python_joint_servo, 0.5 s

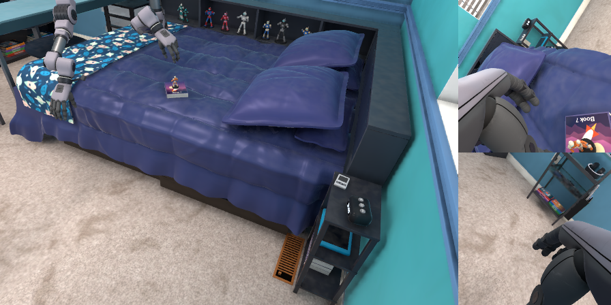R joints 35 -8 31 164 30 -166, 620 -61 -25, 0 0 -100, 100 0 0, 96, tips 15 -12 123, 26 105 124, 5 106 125, -16 106 122, -40 102 103. L joints -8 4 122 -37 -95 40, 347 399 200, -14 21 -97, -60 -80 -9, 65, tips 15 -7 125, 24 -87 125, 5 -86 125, -11 -40 66, -27 -37 59. Torso joints 370. Base. Camera 1813 810 810, -77 -3 -63, -10 99 7
right.servo_j([0.606, -0.139, 0.547, 2.860, 0.523, -2.902])
right.gripper.move(0.096)
right.move_thumb(0.015, -0.012, 0.123)
right.move_index(0.026, 0.105, 0.124)
right.move_middle(0.005, 0.106, 0.125)
right.move_ring(-0.016, 0.106, 0.122)
right.move_little(-0.040, 0.102, 0.103)
left.servo_j([-0.146, 0.062, 2.135, -0.649, -1.656, 0.703])
left.gripper.move(0.065)
left.move_thumb(0.015, -0.007, 0.125)
left.move_index(0.024, -0.087, 0.125)
left.move_middle(0.005, -0.086, 0.125)
left.move_ring(-0.011, -0.040, 0.066)
left.move_little(-0.027, -0.037, 0.059)
torso.move(0.370)
base.move(0.000, 0.000, 0.000)

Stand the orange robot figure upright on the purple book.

finish()
